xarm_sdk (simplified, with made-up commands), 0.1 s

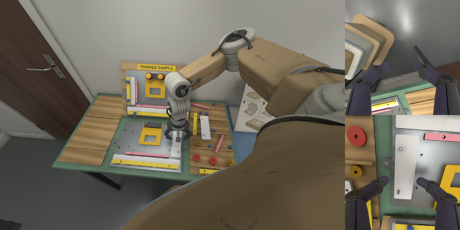R 311 -246 52, -3 0 -100, 64 77 -2, 50, tips 0 -33 146, 0 34 146. L 295 301 150, 0 1 -100, 83 55 0, 37, tips 0 27 146, 0 -27 146. Base. Head -36 52. Camera 78 -44 631, 50 -36 -79, -59 -81 0
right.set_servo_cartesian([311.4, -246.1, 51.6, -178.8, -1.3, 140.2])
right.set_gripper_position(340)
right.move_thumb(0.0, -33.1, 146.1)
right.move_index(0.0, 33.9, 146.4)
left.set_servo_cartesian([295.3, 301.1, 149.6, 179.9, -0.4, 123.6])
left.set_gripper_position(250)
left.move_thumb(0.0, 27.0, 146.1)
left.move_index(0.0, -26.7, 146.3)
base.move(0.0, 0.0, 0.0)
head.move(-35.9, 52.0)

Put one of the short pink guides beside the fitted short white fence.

right.set_servo_cartesian([316.8, -258.4, 71.4, -179.3, -1.3, 142.7])
right.set_gripper_position(189)
right.move_thumb(0.0, -21.1, 146.1)
right.move_index(0.0, 21.9, 146.4)
left.set_servo_cartesian([295.3, 301.5, 149.6, 179.9, -0.3, 123.6])
left.set_gripper_position(252)
left.move_thumb(0.0, 26.8, 146.1)
